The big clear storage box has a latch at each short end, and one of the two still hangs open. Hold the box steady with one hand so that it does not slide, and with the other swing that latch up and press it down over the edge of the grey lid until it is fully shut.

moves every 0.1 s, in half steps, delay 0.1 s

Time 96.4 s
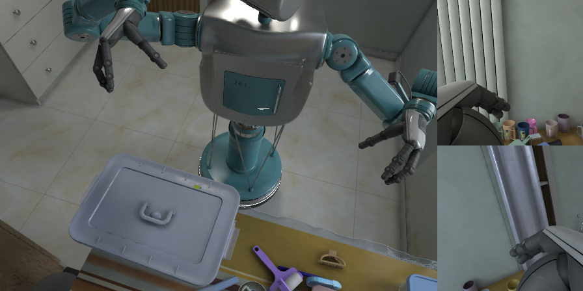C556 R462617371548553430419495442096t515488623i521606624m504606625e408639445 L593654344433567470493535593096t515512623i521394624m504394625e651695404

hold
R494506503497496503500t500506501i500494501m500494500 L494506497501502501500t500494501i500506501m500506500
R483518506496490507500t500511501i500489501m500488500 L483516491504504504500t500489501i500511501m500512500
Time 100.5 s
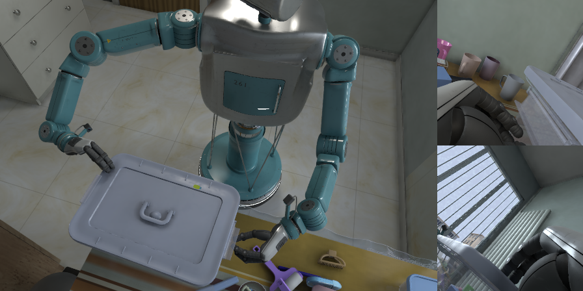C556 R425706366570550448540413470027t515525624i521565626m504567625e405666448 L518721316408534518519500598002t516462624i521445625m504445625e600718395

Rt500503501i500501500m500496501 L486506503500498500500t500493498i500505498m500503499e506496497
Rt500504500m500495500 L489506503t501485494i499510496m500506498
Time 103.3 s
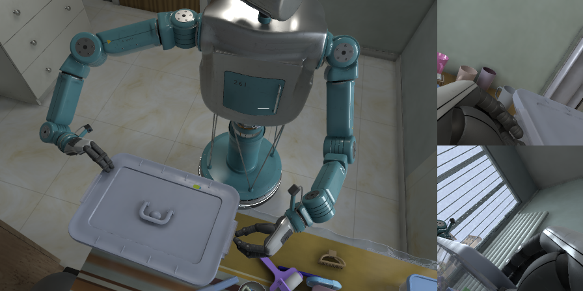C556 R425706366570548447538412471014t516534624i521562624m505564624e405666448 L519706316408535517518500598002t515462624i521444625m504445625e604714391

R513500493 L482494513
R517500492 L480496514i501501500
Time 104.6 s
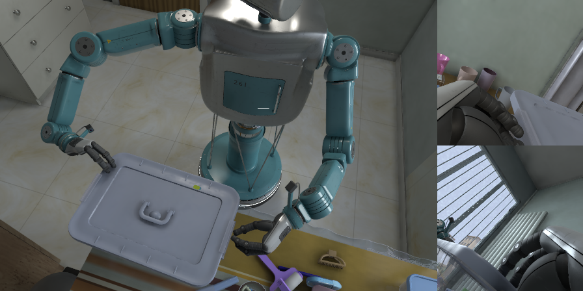C556 R426705366571547447538412471014t514531624i524559623m504561623e405666448 L518706317408535516517500599001t514461624i521444626m504445625e603714391

R494504503t501498500i502501500m500501500 L514498486499502499500t505515502i501495499m500492500
R494504503t501498500i502501500 L527496487499498496500t504520500i500484501m500487500
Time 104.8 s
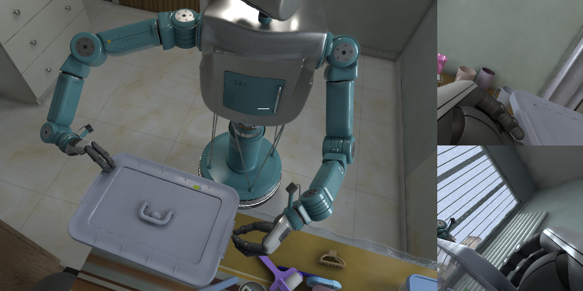C556 R426705366571548448538412471017t515530624i525561624m503562623e405666448 L518706315408534517518500598005t516466625i521448624m504444625e604713390

Rt500497500i501501500m500502500 L540488494499494493500t499515499i500479501m500483500
Rt500495500i501503500m500504500 L549478499500492492500t497508499i499484501
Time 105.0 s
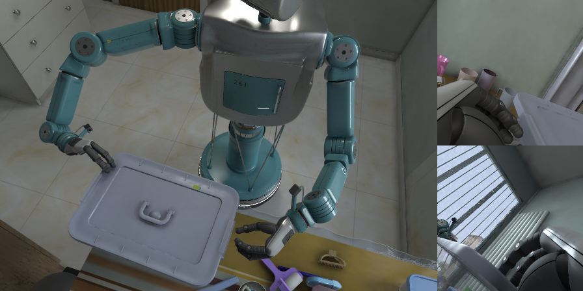C556 R425706366570549448539413471019t516529624i526563624m503564623e405666448 L522705314408536516517500599026t518478625i522438625m504435625e606712390

R492500503t500489500i500511501m500512501 L554470503499492490500t497502499
R482496507t500486500i498520500m501518501 L551464509500492489500
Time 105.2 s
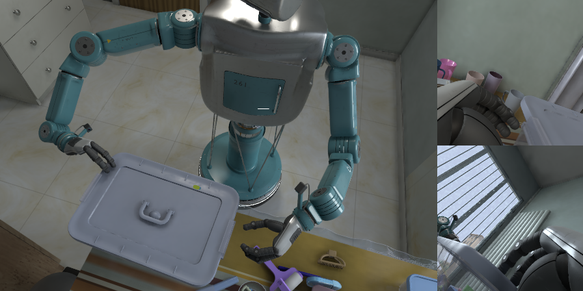C556 R425706366570550448540413470025t515526624i527565624m503566623e405666448 L527702314409539513514500599040t516482625i521427625m504426625e610712390

R463490514t500486500i496520500m501516501 L545460514500492489500
R449484520i496510500m501508501 L542458514499492490500i500499500
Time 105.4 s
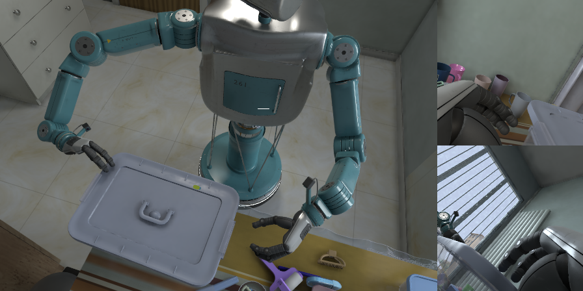C556 R422705367570550448540413470046t515517624i526578625m504578624e405666448 L532699315410543510511499599041t515482624i521426625m504425625e614710390

R443476523t500496500i496501501 L538464513499492490500
R445470524 L535470510499494490500
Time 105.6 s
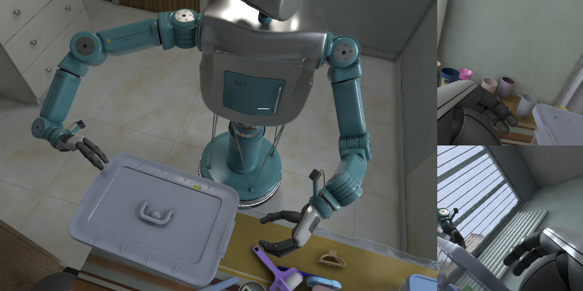C556 R417703369570550448540413470058t515511624i523585625m504583625e405666448 L537695317412546507508500600041t515482624i521425625m504425625e618709390

R450464524 L525478506500496494500
R456460524 L517486503500498497500
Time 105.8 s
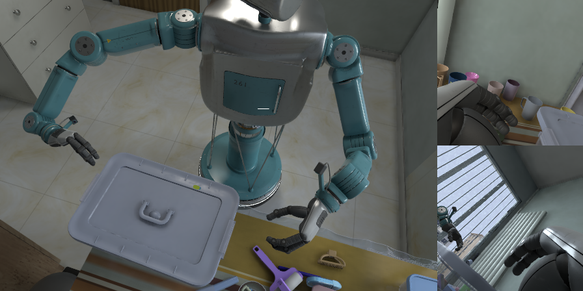C556 R411700372570550448540413470057t515511624i521583626m504583625e405666449 L540692317413549505506500600042t515482624i521425625m504425625e620708390

R466466520
R477476514
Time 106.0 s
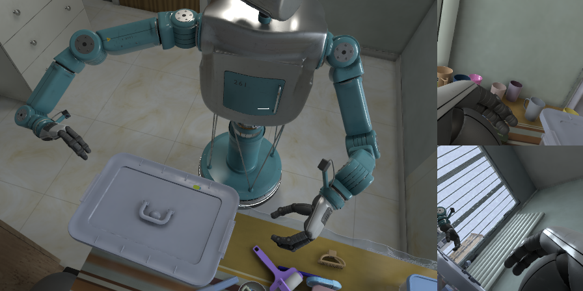C556 R406696374570550448540413470057t515511624i521583626m504583625e405665450 L542691318413550504505500600042t515482624i521425625m504425625e621708390

R490486507 L500500500
hold
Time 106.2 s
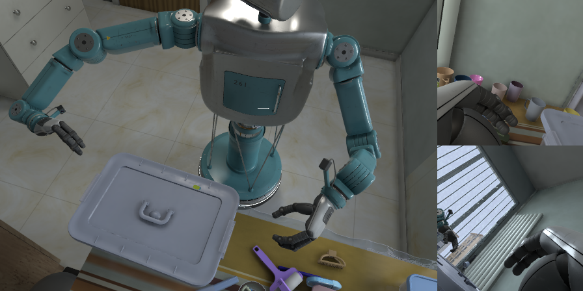C556 R405694376570550448540413470057t515511624i521582626m504583625e405664450 L542691318413550504505500600042t515482624i521425625m504425625e621708390

hold
hold
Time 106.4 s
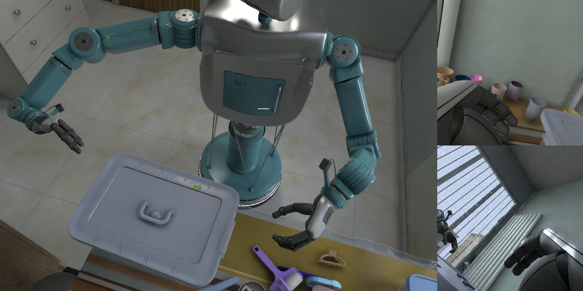C556 R405693376570550448540413470057t515511624i521582626m504583625e405664450 L542691318413550504505500600042t515482624i521425625m504425625e621708390

hold
hold
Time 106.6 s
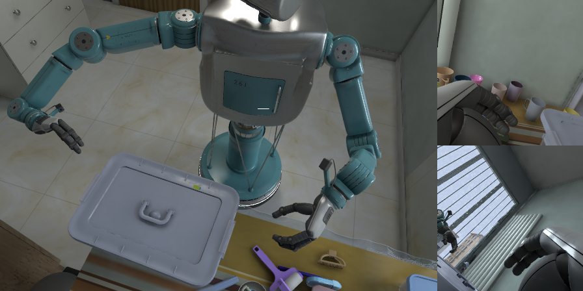C556 R405693376570550448540413470057t515511624i521582626m504583625e405664450 L542691318413550504505500600042t515482624i521425625m504425625e621708390

hold
hold
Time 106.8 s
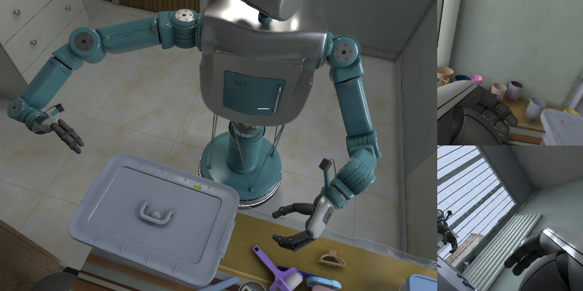C556 R405693376570550448540413470057t515511624i521582626m504583625e405664450 L542691318413550504505500600042t515482624i521425625m504425625e621708390

hold
hold
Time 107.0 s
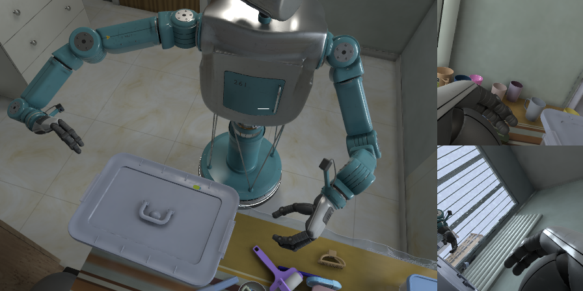C556 R405693376570550448540413470057t515511624i521582626m504583625e405664450 L542691318413550504505500600042t515482624i521425625m504425625e621708390

done
